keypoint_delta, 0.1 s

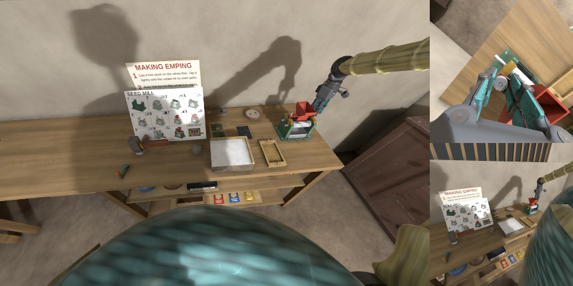R 567 500 659, 1 100 -1, -85 0 -53, 30. Camera 675, 0 77 64, 100 0 0

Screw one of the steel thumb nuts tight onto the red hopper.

R500499499490501521509500480
